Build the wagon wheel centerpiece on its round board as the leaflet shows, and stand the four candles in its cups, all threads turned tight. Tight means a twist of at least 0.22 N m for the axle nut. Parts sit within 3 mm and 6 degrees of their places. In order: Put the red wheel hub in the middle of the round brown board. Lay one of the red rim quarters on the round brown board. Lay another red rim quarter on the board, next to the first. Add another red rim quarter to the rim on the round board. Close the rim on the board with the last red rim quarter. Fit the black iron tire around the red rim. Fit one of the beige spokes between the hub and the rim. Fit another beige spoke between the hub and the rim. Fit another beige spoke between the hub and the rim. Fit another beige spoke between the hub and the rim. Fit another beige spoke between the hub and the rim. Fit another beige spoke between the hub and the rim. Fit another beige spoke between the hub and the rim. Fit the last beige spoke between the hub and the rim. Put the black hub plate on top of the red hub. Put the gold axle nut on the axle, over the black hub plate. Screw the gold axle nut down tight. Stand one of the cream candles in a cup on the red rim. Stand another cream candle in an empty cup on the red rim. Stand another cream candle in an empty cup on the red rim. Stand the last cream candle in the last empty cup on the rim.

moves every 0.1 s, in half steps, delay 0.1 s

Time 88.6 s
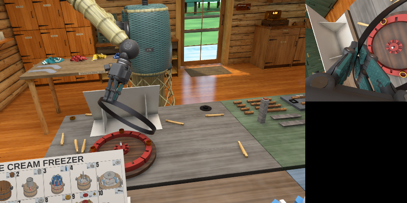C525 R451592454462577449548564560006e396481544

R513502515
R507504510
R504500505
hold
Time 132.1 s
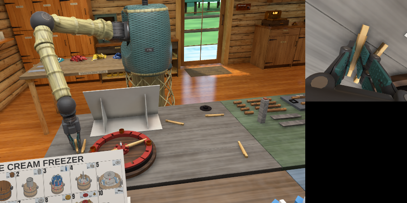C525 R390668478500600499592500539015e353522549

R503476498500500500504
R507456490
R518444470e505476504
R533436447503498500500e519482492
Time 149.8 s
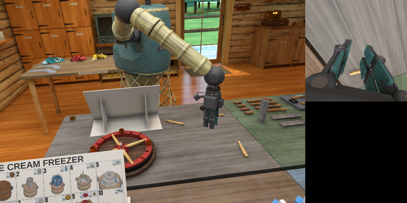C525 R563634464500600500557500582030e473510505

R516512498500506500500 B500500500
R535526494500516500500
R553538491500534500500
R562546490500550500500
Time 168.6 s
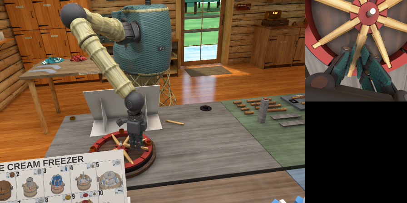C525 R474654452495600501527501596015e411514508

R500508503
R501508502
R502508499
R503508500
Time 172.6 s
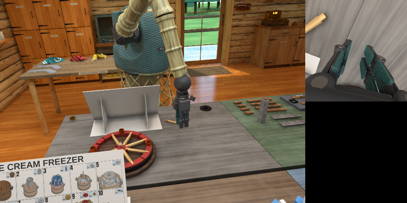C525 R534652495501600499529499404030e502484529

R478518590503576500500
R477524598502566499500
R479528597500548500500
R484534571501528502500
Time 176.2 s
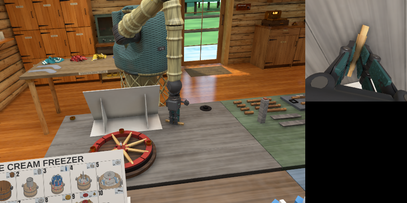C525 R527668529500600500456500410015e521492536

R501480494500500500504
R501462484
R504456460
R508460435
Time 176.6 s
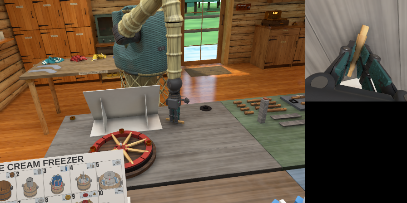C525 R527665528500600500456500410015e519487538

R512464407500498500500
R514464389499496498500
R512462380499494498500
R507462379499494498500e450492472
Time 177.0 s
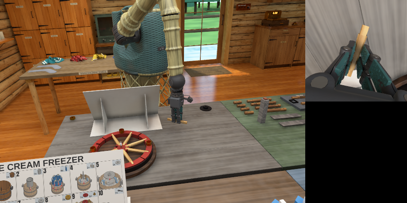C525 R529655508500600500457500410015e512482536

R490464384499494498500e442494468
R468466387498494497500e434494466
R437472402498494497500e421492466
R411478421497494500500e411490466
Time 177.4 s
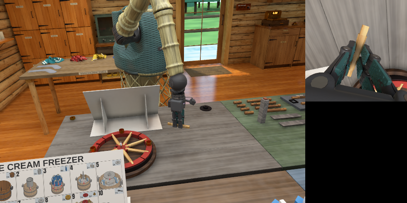C525 R526646482502600500461500408015e499481529

R390486446497494500500
R382494469499496498500
R375498484499496498500
R373500488499494498500
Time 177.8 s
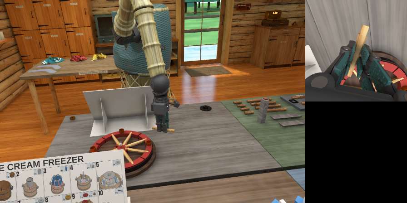C525 R504642470503600499465500406015e478479522

R374500490500494500500e394490490
R374502490500494500500e394494493
R371502489500494500500e394496497
R374502490500494500500e395498502
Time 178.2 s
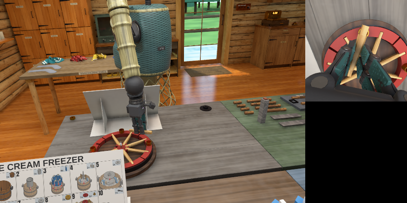C525 R479642467504600498469500405015e454478519

R377500490e399500507
R383504491498498501500
R401520493498498501500
R422538495
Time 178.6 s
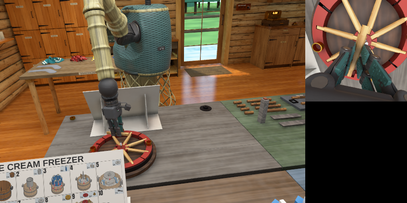C525 R448642464505600498473499404015e431479519

R455548496
R480550497
R494534499
R500516503
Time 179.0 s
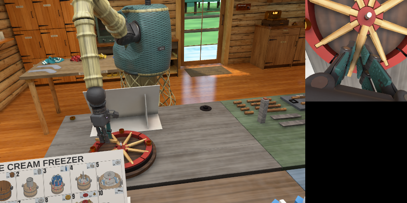C525 R436652463505600498473500404015e424487516

R501504502
hold
hold
hold
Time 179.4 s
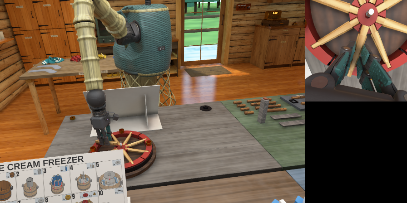C525 R435654463505600498473499404015e424488515

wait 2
R501500502
R503500500
hold
R501500502
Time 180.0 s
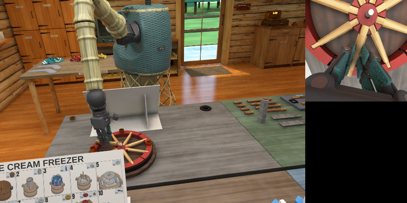C525 R436654463505600498473499404015e424488515

hold
R501502502
R500504503502500499500
R500506503
R500508500
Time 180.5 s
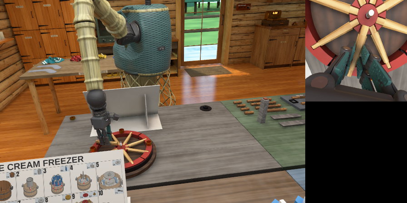C525 R436654464505600498473500404015e423489515

R500510500
R501510502
R500508503
R497506502
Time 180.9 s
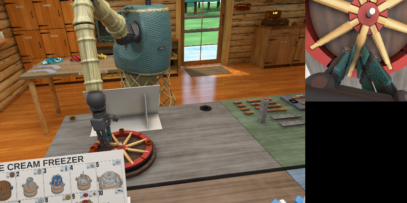C525 R435656464505600499473500404015e423490514

R497506502
R500510500
R503510500
R503510500501498504500
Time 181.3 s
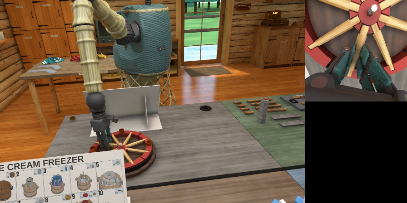C525 R435657464505600499473500404015e423491514

R503510500e523502494
R506510501502500506500e523502494
R504508502
R501504502500500503500
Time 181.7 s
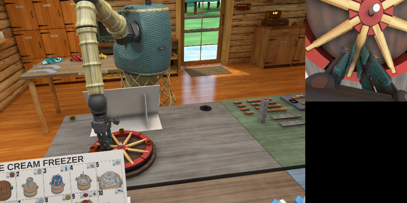C525 R435660464502600500474500404015e427493512

hold
hold
hold
Re484498505
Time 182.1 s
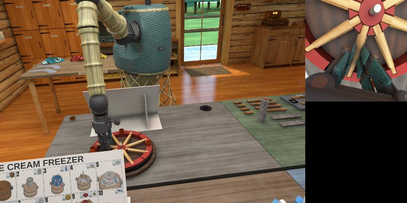C525 R435660464501600499473500404015e428493512

Re467502506
Re459502508
Re456504507
Re454506508
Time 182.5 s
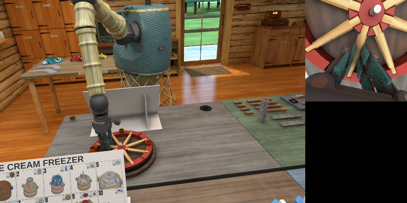C525 R435660464501600499474500404015e423494513

Re453508510
Re451510511
R503500500500500500529e448512510
Re460508509
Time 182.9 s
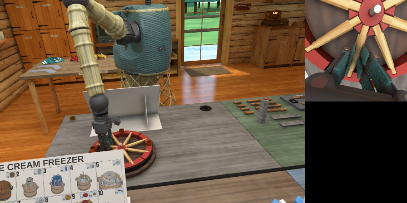C525 R435660464501600499473500404015e413496514

hold
R501500502
R501496502
R501484502
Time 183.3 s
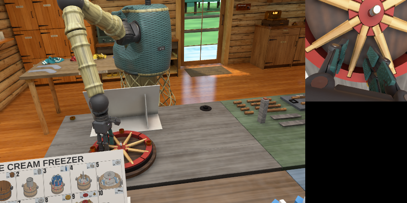C525 R436660464501600499473500404044e408497515

R503464500
R518444502499498498500
R541430505500494500500e503448528
R569440507500486500500e523456515
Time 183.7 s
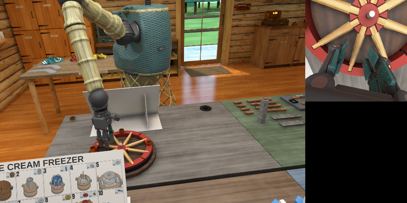C525 R437652464502600499474499403044e407492518

R599464507500478500500e549472499
R618488506501468502500e565490485
R627498509501460502500e569502480
R629502518500456500500e570504481
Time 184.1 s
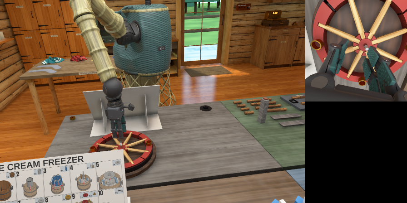C525 R457643465501600499490499400044e417486518

R627504532500454500500e570504484
R623506544502454499500e572502487
R617510553500454497500e573500492
R611514565499454498500e574498496
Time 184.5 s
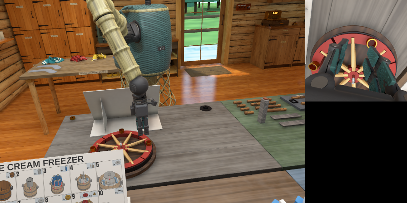C525 R481643470500600500520500402044e434486514

R605514577500452500500e578496498
R598514587502452499500e581494503
R591516595500454497500e583492509
R585518597499454498500e588494513
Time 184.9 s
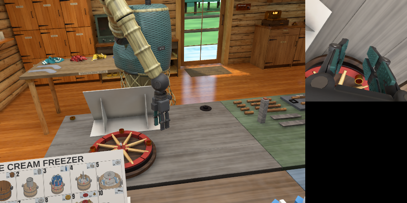C525 R508646487500600500557500418044e454486514

R583518598500454500500e591496516
R586518598502454499500e596500520
R583520598502454499500e596502524
R585518597500454500500e596504527
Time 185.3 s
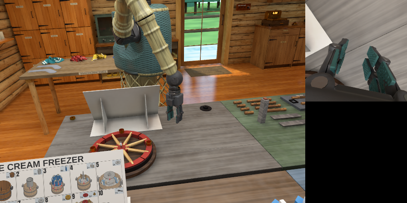C525 R527650509500600500582500443044e476485518

R585518597500454500500e594508531
R583518598500454500500e591510533
R583520598502454499500
R585518597502454499500
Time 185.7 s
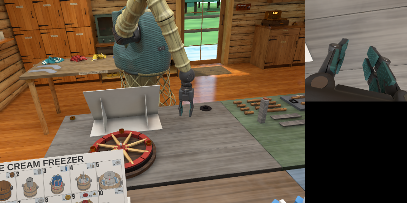C525 R543654527500600500596500471044e498487525

R585520597500454500500e581518537
R585520597500458500500e580526539
R585520597502462499500e576526541
R580518593500472497500e561532530
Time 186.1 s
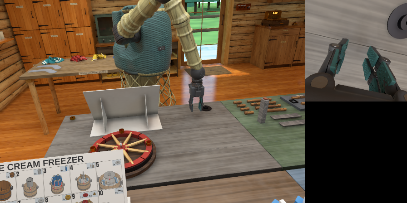C525 R565658552499600499600501510044e518492534

R573516583499482498500e550532525
R559514568502490499500
R541512547
R522510526
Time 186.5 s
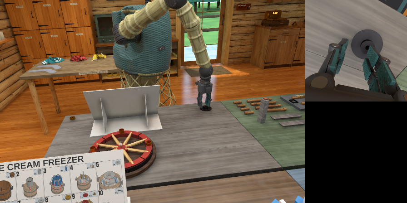C525 R579661568500600499597501525044e531499540

hold
R501502502
hold
R500502500500500500503
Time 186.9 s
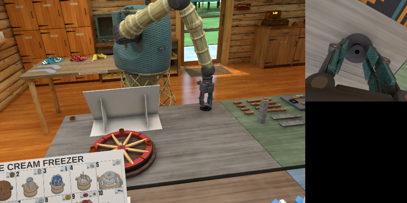C525 R583662573500600500597500525044e534501543

R500504500
R502508499
R503512500
R501514502
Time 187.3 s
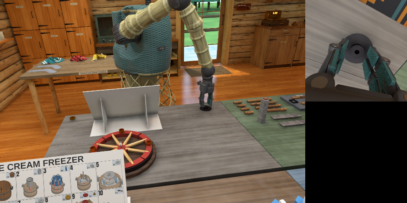C525 R584663573500600500597500525045e534501543

R501514502
R503512500
R502512499e502504499
R502514499e503508498
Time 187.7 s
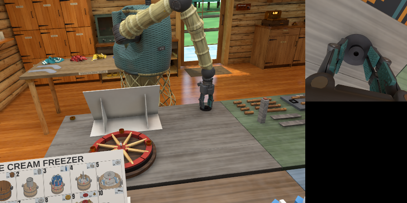C525 R584665573500600500597500525047e536503543

R500512500e503504500
Re501500502
R500502500
hold
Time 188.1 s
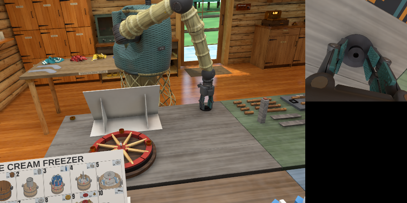C525 R584667573500600500597500525047e537505543

hold
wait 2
R498502501
hold
hold
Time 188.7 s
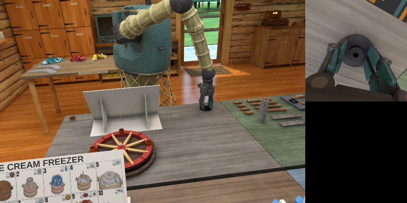C525 R584667573500600500597500525047e537504543

R500502500500500500479
hold
R500500500
R500498500
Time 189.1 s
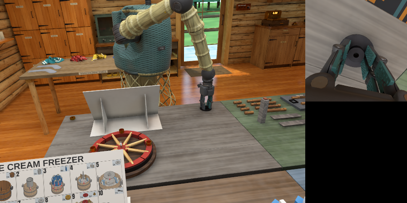C525 R584667573500600500597500525030e537504543

hold
R499494498499500498496
R496476495e480478492
R491458487500500500500
